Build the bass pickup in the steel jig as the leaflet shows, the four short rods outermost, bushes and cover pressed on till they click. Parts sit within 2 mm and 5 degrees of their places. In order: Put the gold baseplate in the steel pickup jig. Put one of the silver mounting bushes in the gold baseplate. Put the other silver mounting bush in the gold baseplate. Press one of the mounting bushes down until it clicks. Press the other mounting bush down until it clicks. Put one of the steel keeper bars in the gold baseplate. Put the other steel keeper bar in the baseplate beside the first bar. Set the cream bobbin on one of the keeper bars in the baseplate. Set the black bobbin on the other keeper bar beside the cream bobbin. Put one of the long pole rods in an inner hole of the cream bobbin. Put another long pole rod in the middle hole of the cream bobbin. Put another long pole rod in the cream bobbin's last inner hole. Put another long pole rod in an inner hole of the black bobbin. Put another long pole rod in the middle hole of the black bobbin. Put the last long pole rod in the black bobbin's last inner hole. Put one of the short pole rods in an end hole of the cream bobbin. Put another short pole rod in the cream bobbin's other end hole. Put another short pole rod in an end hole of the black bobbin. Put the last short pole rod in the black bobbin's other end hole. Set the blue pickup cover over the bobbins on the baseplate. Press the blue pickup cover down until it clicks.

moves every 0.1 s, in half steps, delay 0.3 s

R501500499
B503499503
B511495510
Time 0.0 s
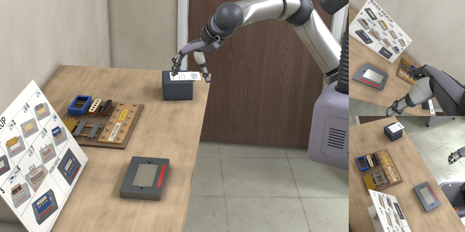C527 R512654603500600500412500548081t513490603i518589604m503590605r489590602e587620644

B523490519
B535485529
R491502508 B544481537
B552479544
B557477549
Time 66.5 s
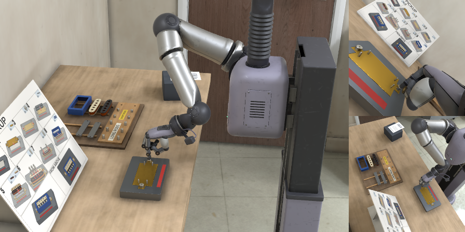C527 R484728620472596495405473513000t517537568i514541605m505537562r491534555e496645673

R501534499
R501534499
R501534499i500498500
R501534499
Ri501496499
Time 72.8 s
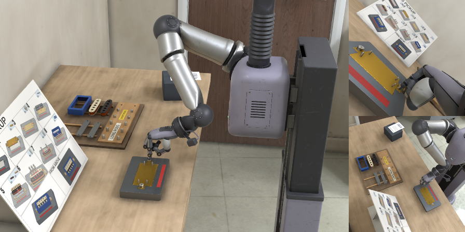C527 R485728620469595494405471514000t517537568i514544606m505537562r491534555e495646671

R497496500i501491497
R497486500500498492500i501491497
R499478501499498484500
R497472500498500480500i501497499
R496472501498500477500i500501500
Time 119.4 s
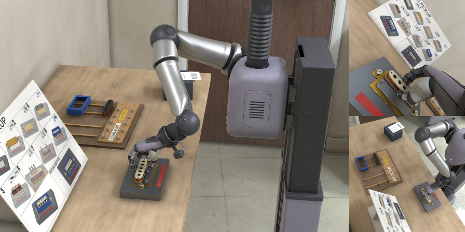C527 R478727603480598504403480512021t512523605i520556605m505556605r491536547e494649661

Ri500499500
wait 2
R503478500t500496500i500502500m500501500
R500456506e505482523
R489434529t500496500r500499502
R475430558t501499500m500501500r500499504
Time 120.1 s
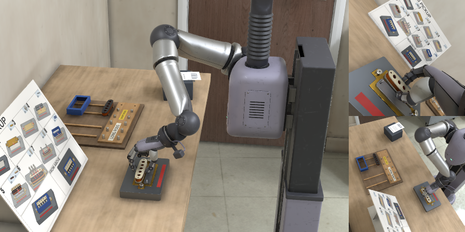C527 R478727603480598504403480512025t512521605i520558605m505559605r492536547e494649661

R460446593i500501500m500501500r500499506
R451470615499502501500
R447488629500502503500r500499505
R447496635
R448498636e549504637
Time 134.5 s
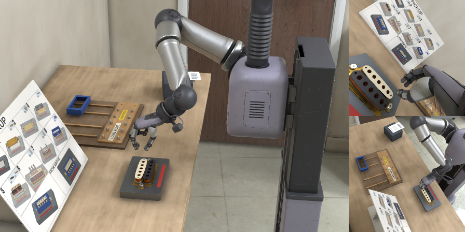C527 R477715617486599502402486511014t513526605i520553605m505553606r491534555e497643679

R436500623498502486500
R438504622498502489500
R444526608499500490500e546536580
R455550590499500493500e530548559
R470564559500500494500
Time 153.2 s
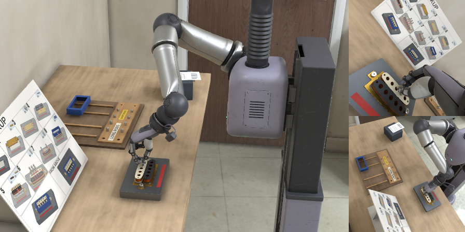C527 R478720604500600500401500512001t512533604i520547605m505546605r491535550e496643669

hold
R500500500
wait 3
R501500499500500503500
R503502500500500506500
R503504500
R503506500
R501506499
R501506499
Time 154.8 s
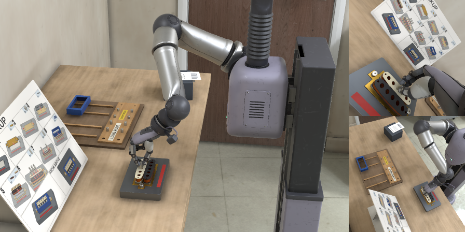C527 R478722604497600500401497512001t512533604i520547605m505546605r491535550e496643668

hold
hold
hold
Rt501502499i499498499
R500498500t500499500i500499500m500499500
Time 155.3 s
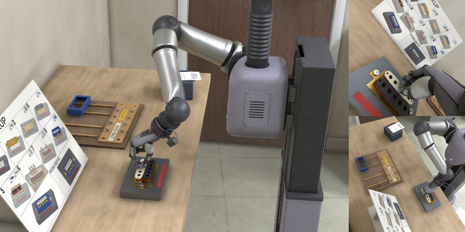C527 R478724603497600500401497512001t512533604i520547605m505546605r491535550e496644667

Rt500498500i500502500m500502500
R500492500t500498500i500503500m500503500
R501478499t500497500i500504500m500505500
R500460503t500495500i500505500m500506500r500499501
R493446525t501496500i500503500r500499503
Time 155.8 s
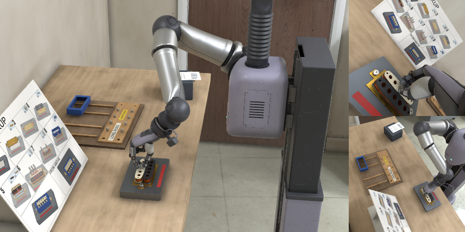C527 R478724604497600500401497512004t512531605i520548606m505546605r491535550e496644667

R485442554r500499504
R475456588
R466474612r500500502e524492619
R461490624500500497500
R461498630r500500501
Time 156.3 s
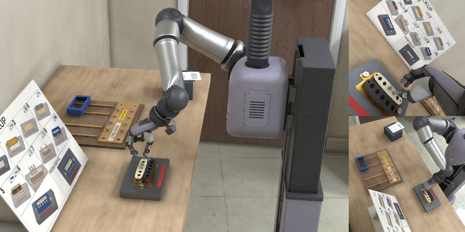C527 R477715608497600500401497512014t512526605i520553606m505553605r491534553e498640673

R461500630500502497500
R463500628
R463500628
R461500630e569530605
R461504630501500499500e570536598
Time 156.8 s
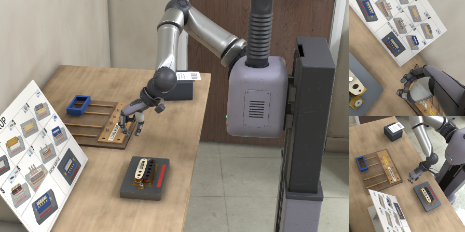C527 R469713634499600499401499512014t513526605i520553605m505553605r491534555e505640698

R461510624e568542587
R466536609
R475562585501502499500
R483572553
R492564526
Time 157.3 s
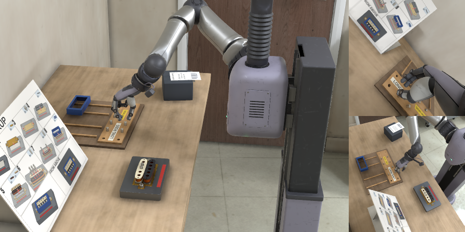C527 R461714661499600500401499512014t513526605i520553606m505553605r491534555e519645719

R498542507
R500522500500500500500
hold
hold
hold
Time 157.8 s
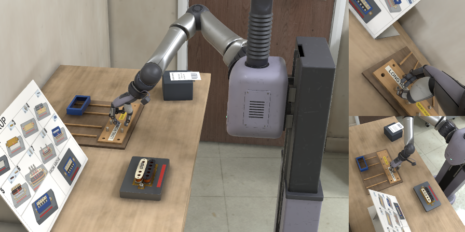C527 R458726670500600500401500513014t513526605i520553606m505553605r491534555e522653725

hold
hold
hold
R502498496
hold
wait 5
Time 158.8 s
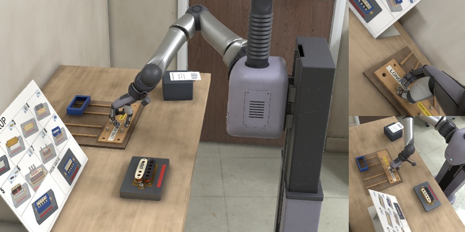C527 R458727670500600500401500513014t513526605i520553606m505553605r491534555e521653725

hold
hold
R501514499
R501526499
R501526499
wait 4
Rt500505500i500494500m500495500
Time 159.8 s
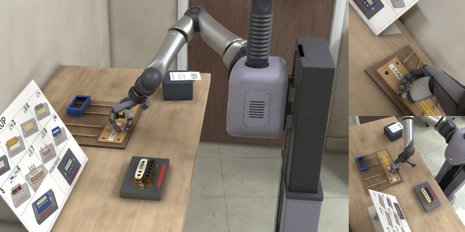C527 R458730670500600500401500513014t513526605i520553606m505553605r491534555e520654724

R500498500
Rt500505500i500494500m500495500
Rt500505500i499493500m500494500
Rt500505500m500495500
R499500499t500500499i499498500
Rt500506498i499497498m500498498
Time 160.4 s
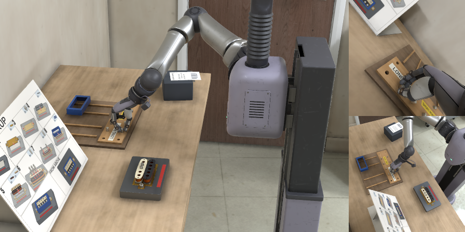C527 R458730670500600500401500513005t513530605i520548606m505549605r491534555e520655724

Rt501509497i499496498m500498498r500500498
Rt501509497i500498498
Rt501506498i500500499m500499499r500500498
Rr500500498
Rr500500498
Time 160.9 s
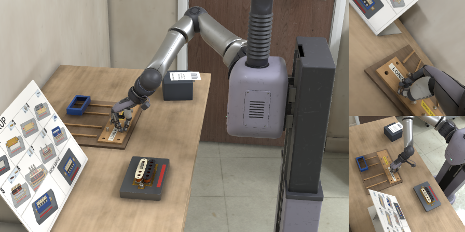C527 R458730670500600500401500513002t512530605i520543606m505546605r491534555e520655724

Rt501506498
hold
R501496499
R501478499
R502454496
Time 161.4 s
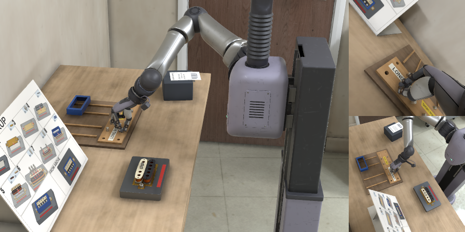C527 R458731670500600500401500513001t512531604i520543606m505546605r491534552e520655724

R505424482e516470499
R512404462e510460491
R522410429
R529428398
R534458374
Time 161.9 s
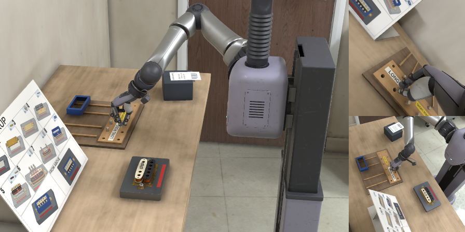C527 R459723669500600500401500513001t512531604i520543606m505547605r491534551e522652725

R538480363
R539494359t502507498m500497498r500501499
R541498358t502508498r500501498e432478386
R541500358m500497499
R542500356500498500500i500500499
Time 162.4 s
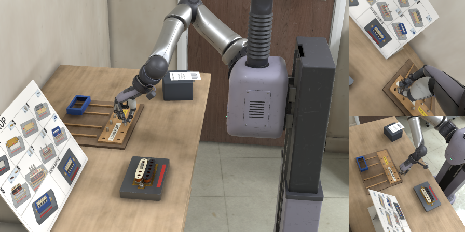C527 R464711647500600500401500513001t512531604i520543606m505547605r491534551e515642713

R541500358i500500499
R541502358i500500499r500500499
R540514366
R537528380
R525544415
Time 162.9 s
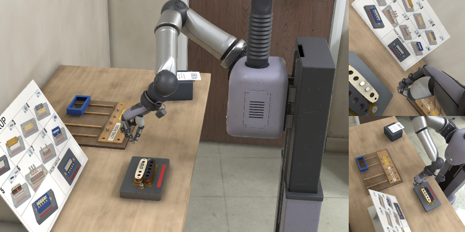C527 R472712618500600501401500513001t512531604i520543606m505547605r491535550e502638688

R514550453
R505538482
Rt501505499i500501500
R501506499r500500501
hold
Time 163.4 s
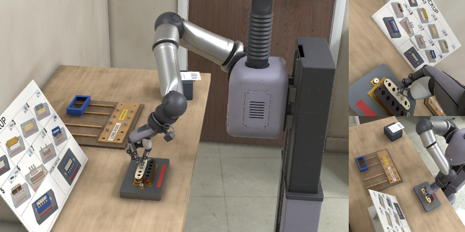C527 R477719599500600501401500512001t512532604i520543606m505547605r491535549e498641665

hold
hold
hold
hold
R501500501
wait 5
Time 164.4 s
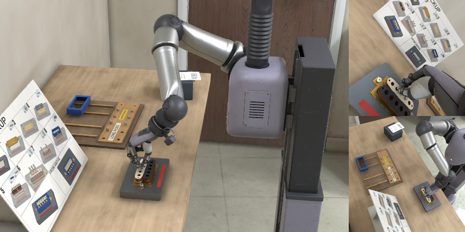C527 R478720599500600500401500512001t512531605i520543606m505547605r491535550e497642664

R500498500
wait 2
R501502499501500504500
R501502499504500507500
R501504499
R501504499
R501506499
R503506500
R501506499t502506498r500500501
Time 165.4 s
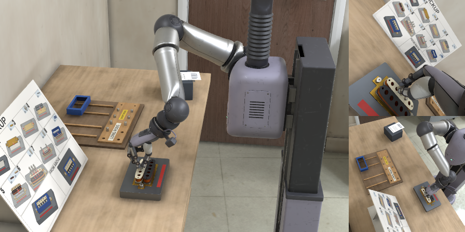C527 R477721599497600502401497512001t512531605i520543606m505547605r491535550e497642663

R501508499
R500510500
R500512500
R500510500
hold
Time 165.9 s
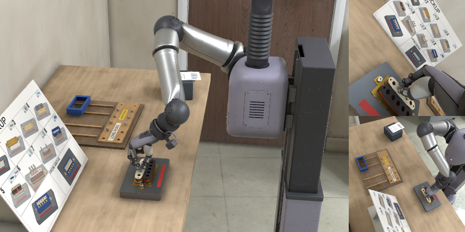C527 R478722599497600502401497512001t513531605i520543606m505547605r491535550e497643662

hold
hold
Rt501504499m500498499
R501496499t500501500m500499500
Rt500499500i500501500m500501500
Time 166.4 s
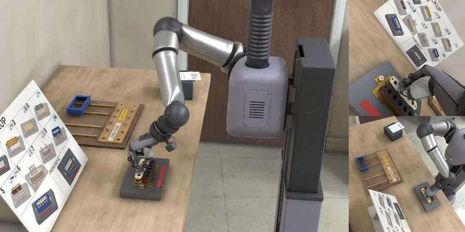C527 R477724599497600502401497512001t513531605i520544606m505547605r491535551e497643661

R500492500t500498500i500502501m500502500
R501474501t500497500i500504501m500504500
R498456507t500496500i500507501m500505500
R486444535t500495500i499511500m500506500r500499502
R471446569t500498500i500507499m500503500r500499503e510476588
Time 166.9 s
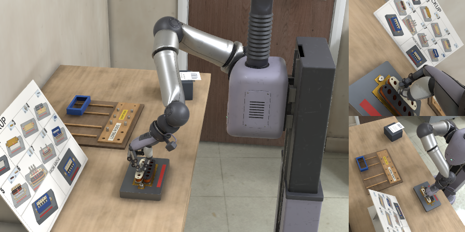C527 R477723599497600502401497512004t513529605i520544606m505548606r491535551e497643661

R455462603499500499500m500501500r500499504
R446480625
R443492633i500500499
R442498636i500499500
R442500636500500497500r500500501
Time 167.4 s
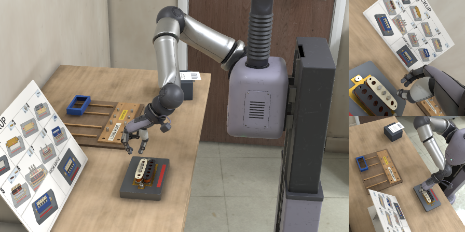C527 R472714610497600501401497512015t513525605i520553606m506553606r491534554e499639673

R440500636
R440500636500502497500
R440498636499502499500e553528603
R441500635e555532593
R443506633e553536582
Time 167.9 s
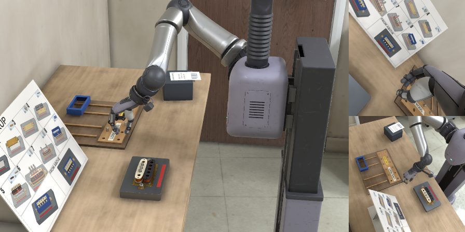C527 R460714638499600501401499512015t513526605i520552606m505553606r491534555e506640699

R447530621e538540563
R456556600501500499500e522544545
R473572565
R486568535
R495546510500500500500
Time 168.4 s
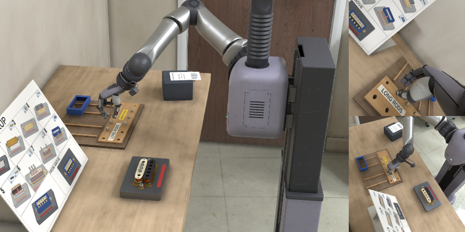C527 R449716665499600500401499513015t513526605i520552606m505553606r491534556e517646718

hold
hold
hold
R501500499
hold
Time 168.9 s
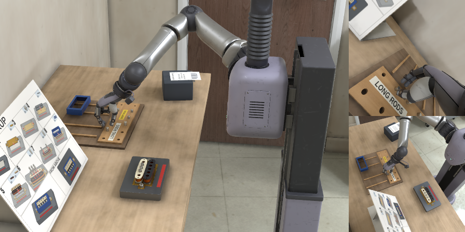C527 R446727672500600500401500513015t513526605i520552606m505553606r491534556e516652720

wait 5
R501512499
R501526499
R501526499
hold
hold
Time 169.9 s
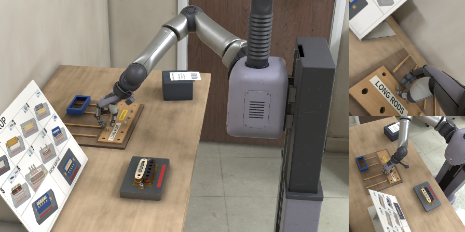C527 R446728672500600500401500513015t513526605i520552606m505553606r491534556e516653720

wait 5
R502498496
hold
hold
R500498497
hold
hold
Rt500507500i500494500m500494500
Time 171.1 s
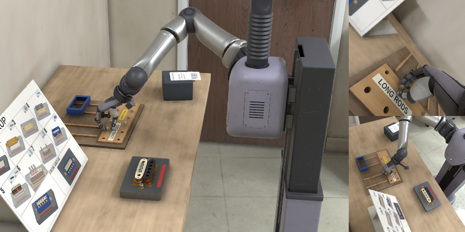C527 R446730672500600500401500513015t513526605i520552606m505553606r491534556e515654720

hold
Ri500493500m500494500
Rt500507499i500493499m500494499
Rt500501499i500498499m500494499
Rt500506498i499497499m500498499
Rt501510496i499497498m499498498r500500497
Rt501508498i499497499m499500499
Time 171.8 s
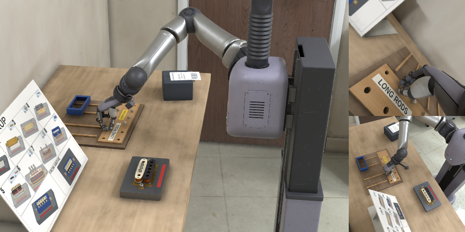C527 R446730672500600500401500513003t513531605i520546606m506547606r491534556e515654720

hold
Rt501505499m500498499r500500498
R499494499r500501498
R500476497
R502454496
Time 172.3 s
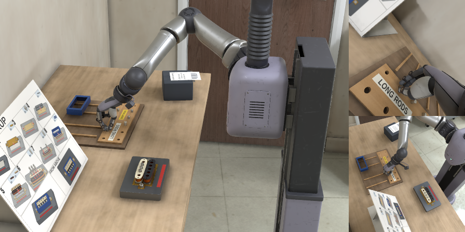C527 R446730672500600500401500513001t513533605i520546606m505547605r491534553e515654720

R509422483
R522404464t500505498i499496499m500497499
R540410434r500500499e508454485
R558432407e492458470
R571462387
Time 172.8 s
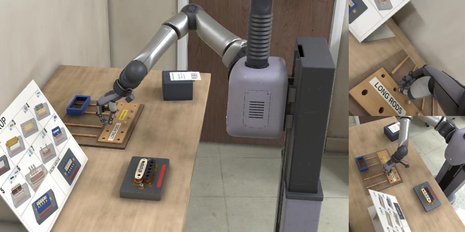C527 R447723671500600500401500513002t513532605i520546606m505547605r491535551e517651720

R577482376
R578494372t500507498i499496498
R578498372
R578500372r500500499
R580500371
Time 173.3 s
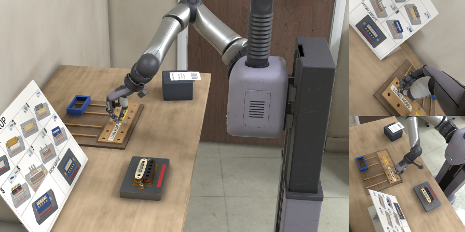C527 R459712651500600500401500513001t513532604i520546606m505546605r491535550e515642713

R580500371500498500500e459484386
R578502372
R577514379
R568526390
R549542423
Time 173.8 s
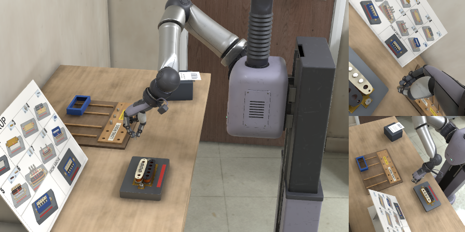C527 R474712625500600500401500513001t513532604i520546605m505546605r491535549e505636693

R528550456
R512540484
Rt500505499i499497499m500498499
R501508499r500500501
hold
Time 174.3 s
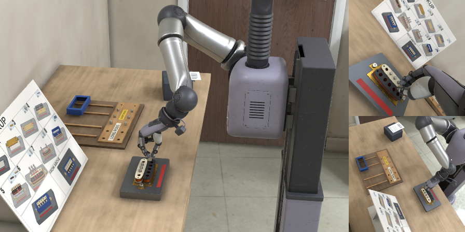C527 R485719607500600500401500512001t513532604i520546605m505546605r491535549e500637671

hold
hold
hold
hold
R499500501
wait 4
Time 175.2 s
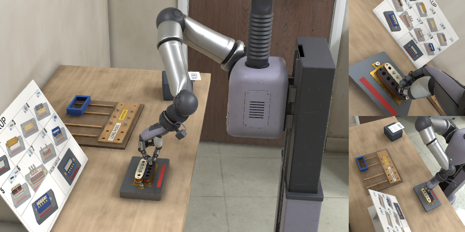C527 R485720607500600500401500512002t513532605i520546606m505547605r491535550e499639669

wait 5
R504500499501500504500
R504502499505500509500
R504504499
R503506497
R501506499
R500506500
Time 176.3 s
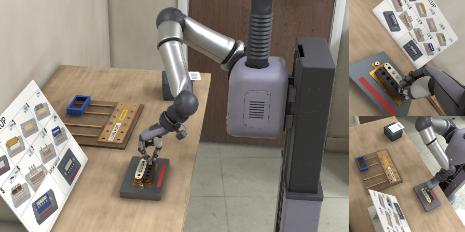C527 R485721607498600501401498512002t513532605i520546606m505547605r491535550e499638668

R500506500
R500508500
R501510499
R501512499
hold
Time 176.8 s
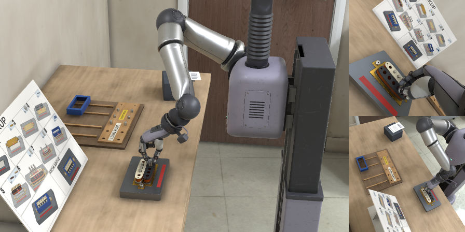C527 R485722607496600502401496512002t513532605i520546606m505547605r491535550e499639666

hold
hold
hold
Rt500503499i500498499m500499499
R500498500t499500500i500499500m500499500
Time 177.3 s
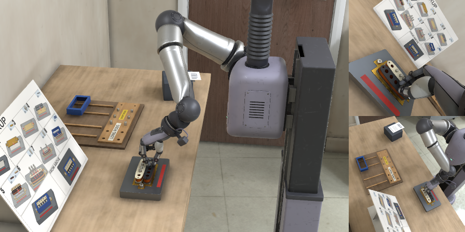C527 R485724607496600502401496512002t513532605i520546606m505547605r491535550e498640666

R500496500t500498500i500502500m500502500
R500492500t500497500i500503500m500503500
R500478500t500496500i500504500m500504500
R498460504t500495500i500506500m500506500r500500501
R489446526i500504500m500504500r500499503
R476444551m500502500r500499504
